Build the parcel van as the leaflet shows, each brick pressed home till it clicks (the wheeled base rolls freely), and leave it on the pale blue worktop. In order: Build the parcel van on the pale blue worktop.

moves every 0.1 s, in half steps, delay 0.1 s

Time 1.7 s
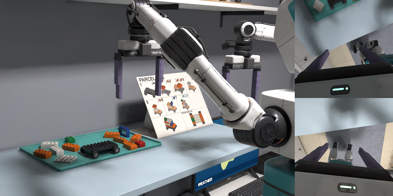C511 R585569609500600500587500549128e659514621 L494556557500600500587500549128e520514492

hold
R500496500 L500496500
R500486500e500486500 L500486500e500486500
R500472500e500470500 L500472500e500470500
R500460500e500460500 L500460500e500460500
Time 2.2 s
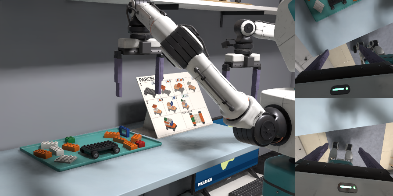C511 R585566609500600500587500549128e658511621 L494552558500600500587500549128e520510492

R500450500e500458498 L500450500e502456502
R500450500e498456498 L500450500e502456502
R500454500e500458498 L500454500e502456502
R500462500e500460500 L500462500e500460500
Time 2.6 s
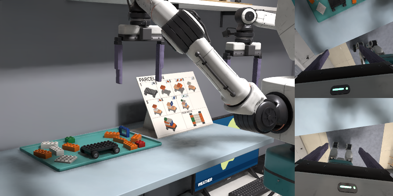C511 R585555609500600500587500549128e658501621 L494542557500600500587500549128e521501493

R500462500e500460500 L500464500e498462498
R500458500e500460500 L500458500e500460500
R500458500e500460500 L500458500e500458500
R500460500e500460500 L500458500e500458500
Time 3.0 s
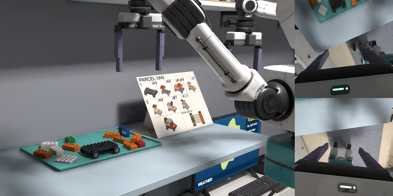C511 R585546609500600500587500549128e658493621 L494533557500600500587500549128e521492493

R500462500e500460500 L500460500e500460500
R500462500e500460500 L500462500e500460500
R500462500e500460500 L500464500e498460500
R500468500e502462502 L500468500e496462496
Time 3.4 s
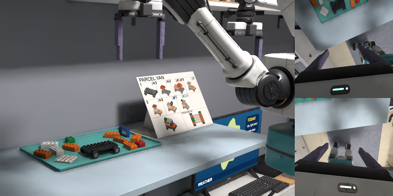C511 R585537609500600500587500549128e658484621 L494524557500600500587500549128e521483492

R500482500e502470504 L500480500e496472496
R500494500
hold
hold
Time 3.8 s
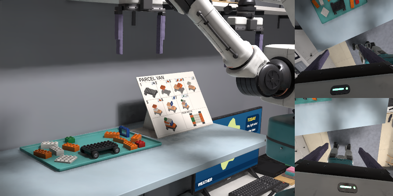C511 R585535609500600500587500549128e659480621 L494522557500600500587500549128e520480492

hold
hold
B500500502
B500500508
B501500518
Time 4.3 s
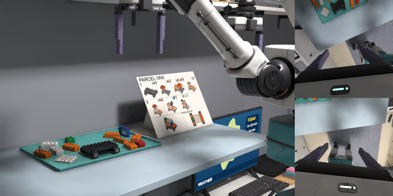C511 R585535609500600500587500550128e658480622 L493522556500600500587500550128e521480491

B502500529
R498500498 L498500498 B502500539
B503500548
R498498498 B503500557
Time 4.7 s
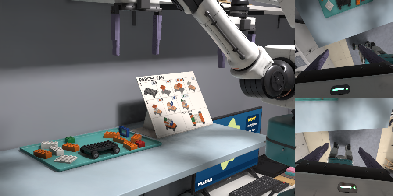C511 R575535603500600500581500559128e646480625 L490522541500600500580500559128e525480479

L500500498 B503500564
B504500570
B504501574
B504501577
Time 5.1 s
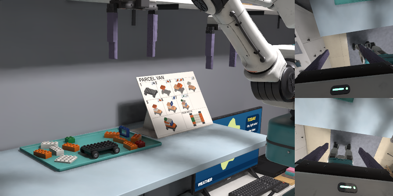C511 R560535591500600500566500575128e625480627 L490522512500600500566500575128e537480459

B504500579
B505500579
B505500577
B504500574
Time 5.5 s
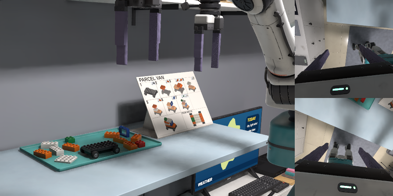C511 R546535574500600500547500588128e600480624 L497522480500600501547500588128e555480440

B503500569
B503501563
B503500556
B503500548
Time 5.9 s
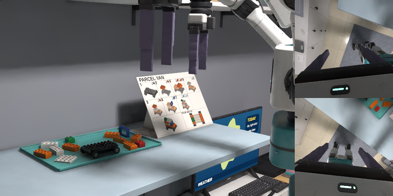C511 R538535557500600500529500596128e582480617 L508522456500600501528499596128e573480428

B502500539
B502500529
L500500502 B501500519
R500500502 B501500509
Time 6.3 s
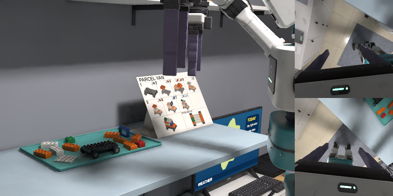C511 R535535549500600500519500598128e573480612 L515522445500600500519500598128e582480423

R500500504 L498500504 B506500507
B516500516
L496500500 B529501529
R494502498 L496502496 B541502542
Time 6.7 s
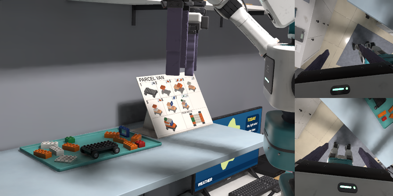C511 R529535546500600500515500599128e563480611 L513521442500600500514500599128e581480423

B551502551
R498502498 L498502498 B557503558
B561503562
B563504564
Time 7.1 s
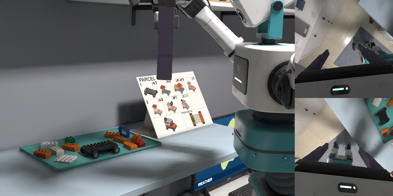C511 R503535531500600500497500600128e526480602 L506522426500600500497500600128e577480419

B562504564
R500500498 B558504560
B552503553
B543502544
